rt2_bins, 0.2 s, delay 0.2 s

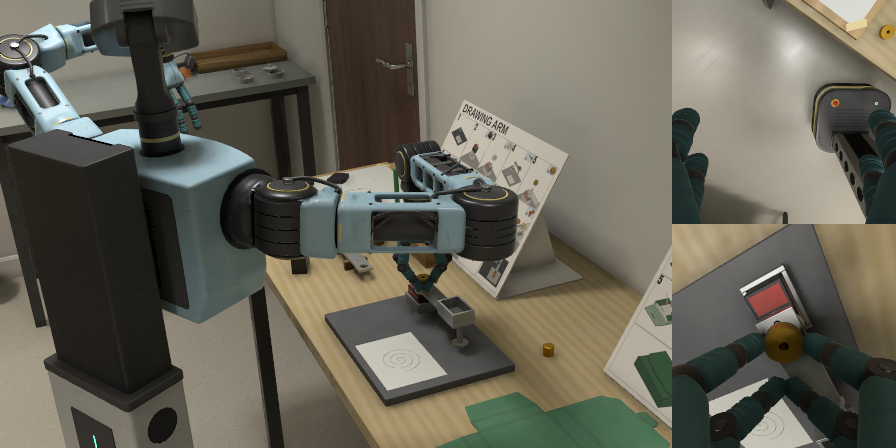R 409 -221 84, -7 -4 -100, 54 -84 0, 23, tips 19 -19 131, 19 19 131, -19 7 131, -19 -5 131. L 406 427 290, 0 0 -100, 0 -100 0, 112, tips 19 66 131, 19 -66 131, -19 -66 131, -19 66 131. Base. Camera -742 -1055 830, 68 61 -40, 64 -76 -8

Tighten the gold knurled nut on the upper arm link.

0 128 128 128 128 128 128 245 128 130 127 128 124 125 128 125 125 128 131 125 128 128 128 128 128 128 0 128 128 128 128 128 128 128 128 128 128 128 128 128 128 128
